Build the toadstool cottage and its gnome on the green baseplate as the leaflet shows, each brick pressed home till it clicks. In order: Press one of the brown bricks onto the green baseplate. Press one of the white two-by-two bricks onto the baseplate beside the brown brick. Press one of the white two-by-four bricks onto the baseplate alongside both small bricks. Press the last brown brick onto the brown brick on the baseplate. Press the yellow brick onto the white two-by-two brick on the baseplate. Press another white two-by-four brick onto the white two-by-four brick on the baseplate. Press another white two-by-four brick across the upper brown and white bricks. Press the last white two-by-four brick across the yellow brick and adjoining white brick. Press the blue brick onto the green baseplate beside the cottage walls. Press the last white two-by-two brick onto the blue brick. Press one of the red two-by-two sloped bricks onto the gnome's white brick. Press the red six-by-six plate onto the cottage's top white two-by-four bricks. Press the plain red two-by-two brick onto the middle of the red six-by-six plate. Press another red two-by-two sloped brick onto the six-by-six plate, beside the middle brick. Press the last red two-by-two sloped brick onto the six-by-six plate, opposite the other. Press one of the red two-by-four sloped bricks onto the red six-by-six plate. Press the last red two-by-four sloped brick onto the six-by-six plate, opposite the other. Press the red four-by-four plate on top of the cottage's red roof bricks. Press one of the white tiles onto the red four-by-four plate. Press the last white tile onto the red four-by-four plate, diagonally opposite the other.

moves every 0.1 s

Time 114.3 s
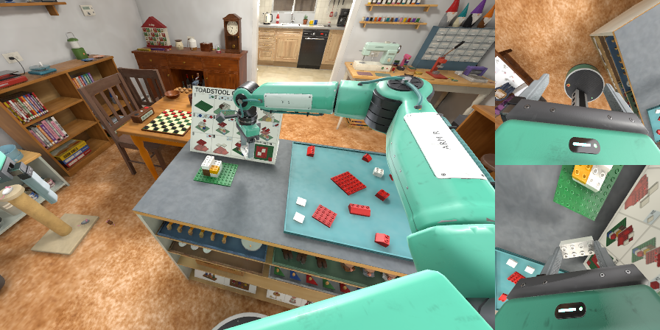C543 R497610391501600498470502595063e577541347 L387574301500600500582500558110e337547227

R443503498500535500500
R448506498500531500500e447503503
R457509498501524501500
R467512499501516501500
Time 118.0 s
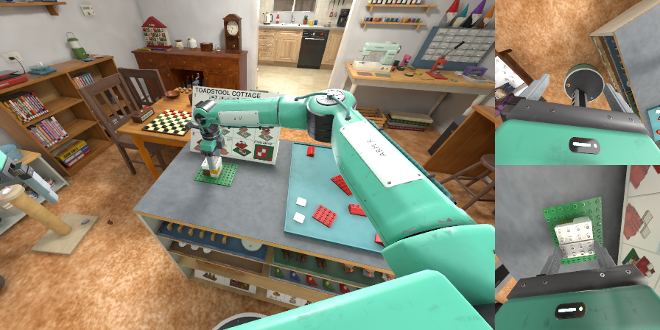C543 R467625391501600500522500598063e548549349 L387574301500600500582500558110e337547227

R502512498
R502515498499500500500
R502515498
R502514498499500499500
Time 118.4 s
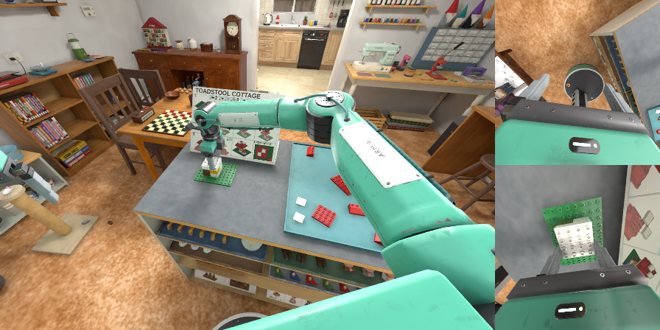C543 R467626391500600500522500598063e547550350 L387574301500600500582500558110e337547228

hold
hold
R502510498
R502506498499500499500
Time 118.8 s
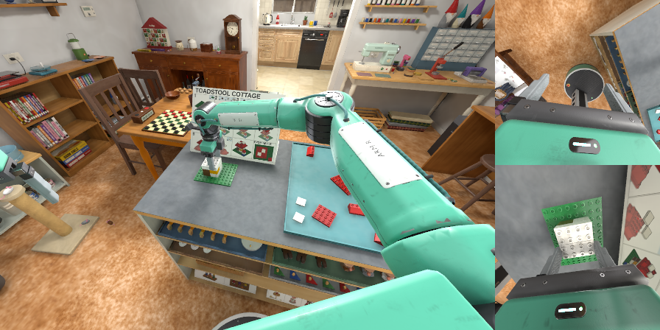C543 R467626391501600500522500598063e547550350 L387575302500600500582500558110e337547228

R502502498
R502499498
hold
R502498498499500499512
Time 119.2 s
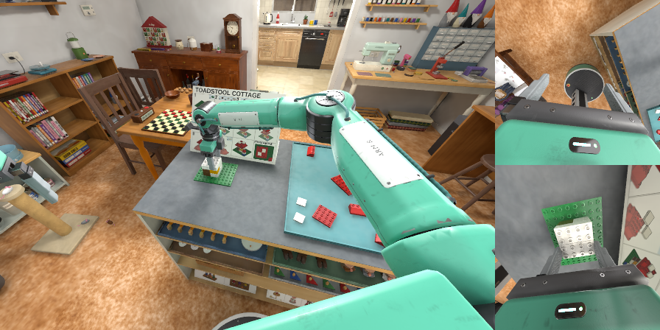C543 R467626390501600500522500598063e548549349 L387574301500600500582500558110e338547227

hold
hold
hold
R501498499
R501492499
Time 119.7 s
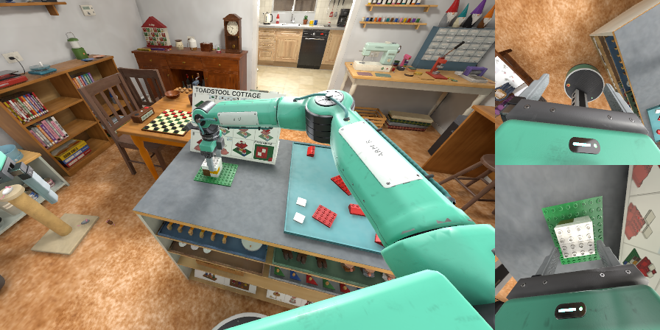C543 R467625390502600499522501598075e547549349 L387574301500600500582500558110e338547227

R502484499
R507478497
R514477494
R529480487500499500500
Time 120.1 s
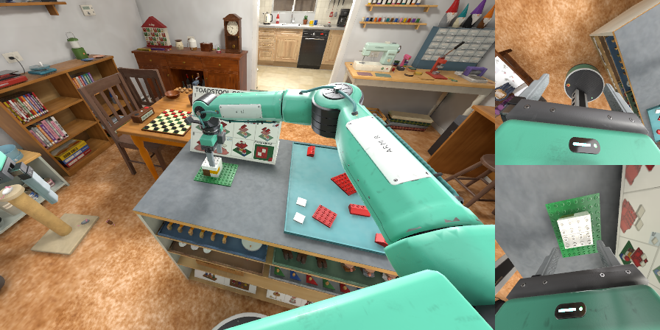C543 R470617389502600499522500598075e551545349 L387574301500600500582500558110e338547227

R545486481500498500500e547484499
R556492477500498501500e558486496
R560498474499498501470
R561502473499498500500
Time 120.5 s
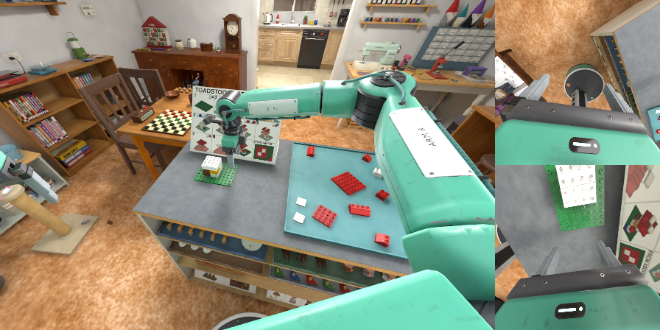C543 R491614380501600499519500598072e575539347 L387574301500600500582500558110e337547227

R561504474500498499500
R561505474500498500500
R562505473499498500500
R562505473499498500500e554502474
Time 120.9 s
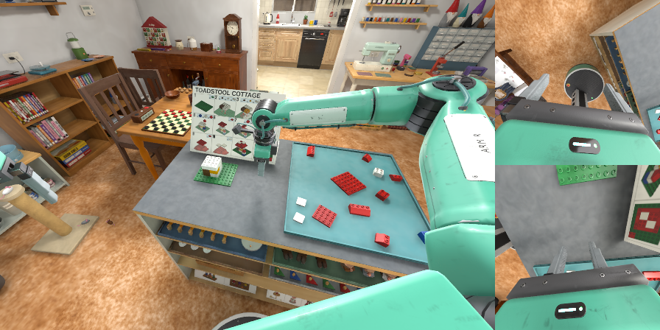C543 R516615369501600500516500599045e601539339 L387574301500600500582500558110e337547227

R562505473500498499500
R561505474500497500500
R561505474499497500500
R562505473
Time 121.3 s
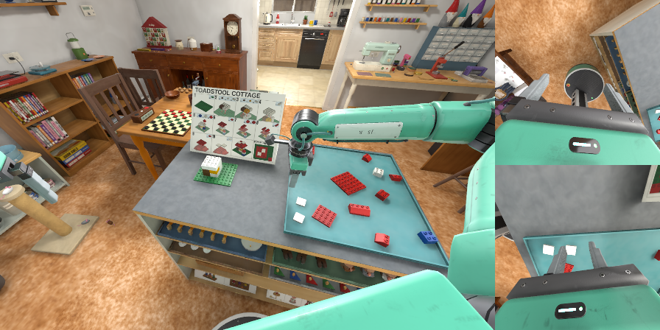C543 R542618358500600500512500599045e625542323 L387574301500600500582500558110e337547227

R562505473500498499500e549512450
R562505474500498499500
R561505474500498499500
R562505473500498500500
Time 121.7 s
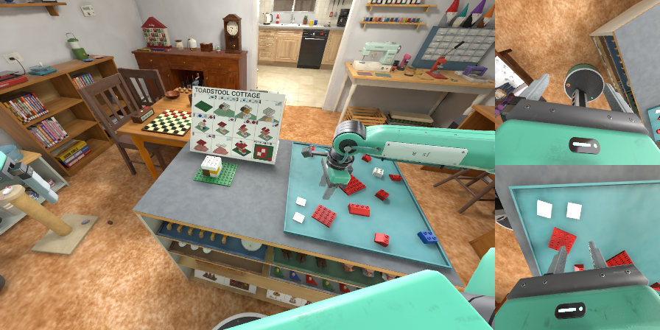C543 R567620346501600500510500600045e645549299 L387574301500600500582500558110e337547227

R561505473500497500500
R561505474
R560505474499498499500
R562505473499498499500e511529430
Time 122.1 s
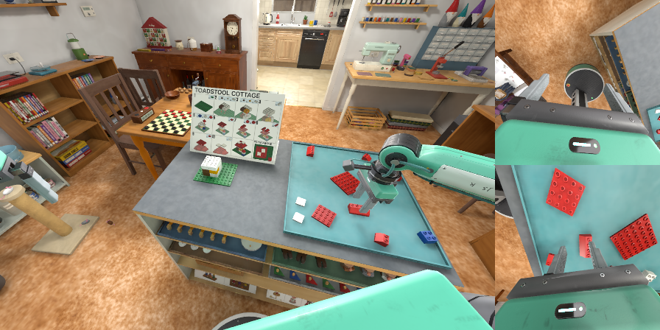C543 R593622335500600500506500600045e657561268 L386574301500600500582500558110e337547227

R561504474500498499500
R561505474500498499500
R560505474500498499500
R555504476500497499500e493516451
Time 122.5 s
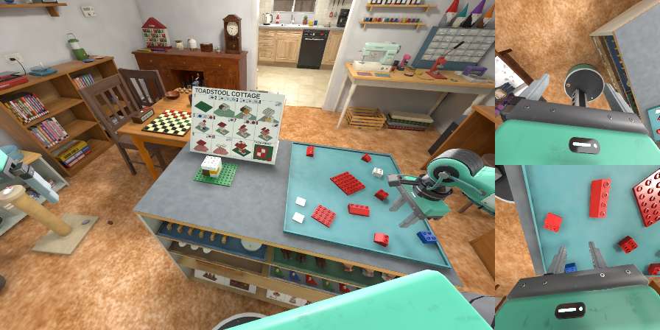C543 R618624324500600500503500600045e657571240 L386574302500600500582500558110e337547227

R549503479e492514461
R540503483500498499500
R532502486500498500500
R522501490
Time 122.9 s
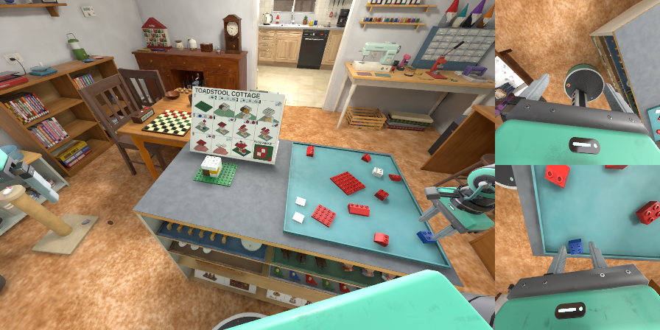C543 R636626317499600500499500600045e654575226 L386574302500600500582500558110e337547228

R512500494
R505500497
hold
hold
hold
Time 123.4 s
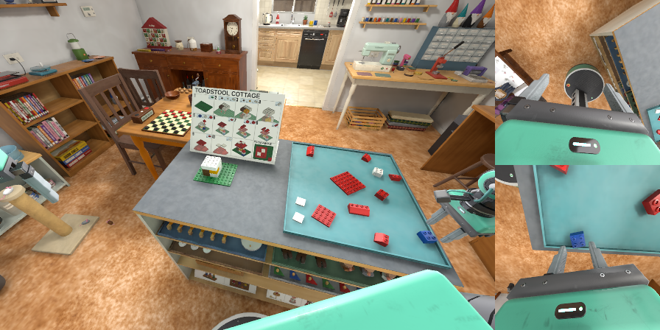C543 R639626315500600500499500600045e653575224 L386574302500600500582500558110e337547228

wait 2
R499499500
hold
R499500499
hold
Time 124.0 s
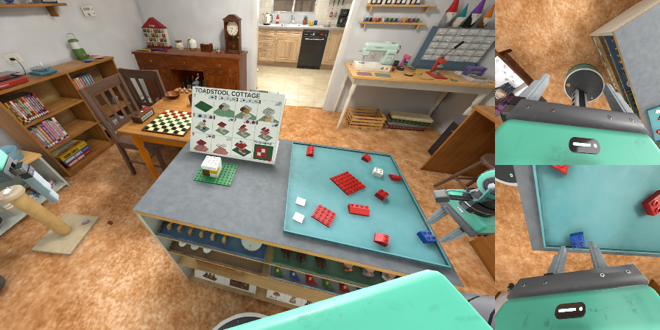C543 R639626315500600500499500600045e653575224 L386574302500600500582500558110e337547228

hold
R499505499500499500500e500502500
R499511499e500502500
R499517500500499499500e500502501
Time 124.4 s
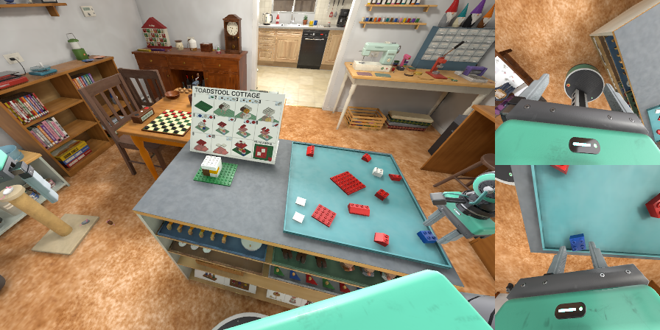C543 R639629315500600500498500600045e653575224 L386574302500600500582500558110e337547228

R500520500e500502502
R500516500e500501502
R500510498e500500500
hold
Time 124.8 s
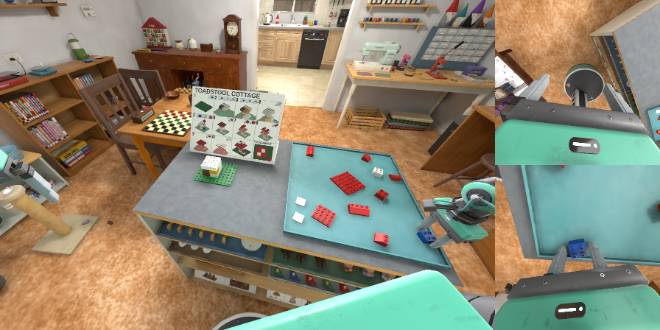C543 R638636315501600499498501600045e653576224 L386574302500600500582500558110e337547228

hold
hold
hold
R500499500500500500460
R500499500500500500460
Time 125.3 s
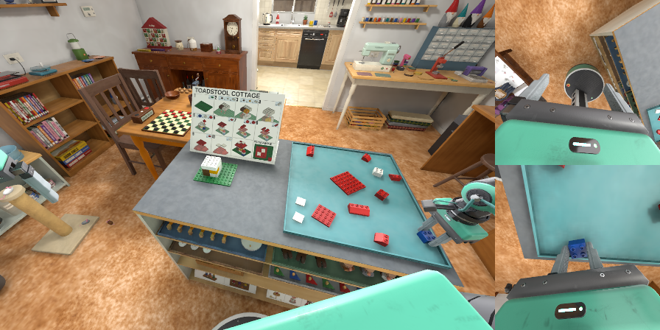C543 R638636315501600499498501600031e653575224 L386574302500600500582500558110e337547228

R500500499500500500465
hold
R500498499
R500493499
R500484499
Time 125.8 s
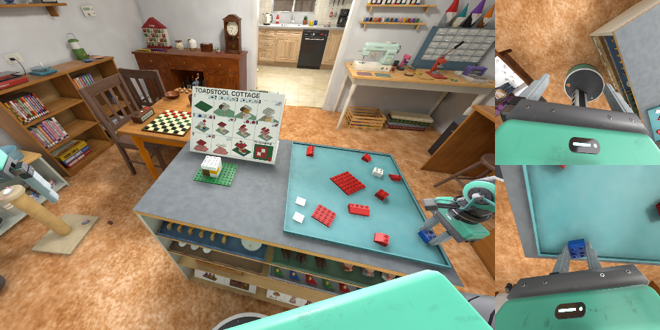C543 R638634315501600499498501600031e653575224 L386574302500600500582500558110e337547228

R498472499e500501502
R495463500
R486461504
R475466508e506495520
